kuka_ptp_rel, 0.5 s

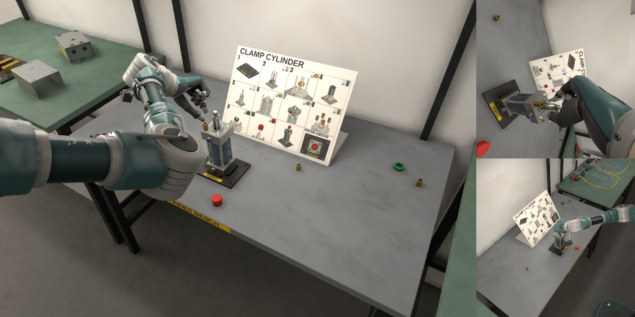R joints 53 20 -67 81 9 -74 28, 662 -63 230, 19 -49 -85, 94 35 1, 11, tips 15 28 124, 16 65 126, 6 43 69, -10 41 61, -22 40 55. Torso joints 900. Base. Camera 56 -583 771, 61 42 -67, 52 -85 -6

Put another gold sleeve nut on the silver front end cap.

PTP_REL {A1 4.38, A2 8.44, A3 0.68, A4 9.12, A5 14.77, A6 8.47, A7 -17.81}
GRIP(11.0)
SET_middle({middle_x 0.1, middle_y -0.3, middle_z 1.0})
SET_ring({ring_x 0.1, ring_y 0.0, ring_z 2.3})
SET_little({little_x -0.5, little_y 0.0, little_z 2.7})
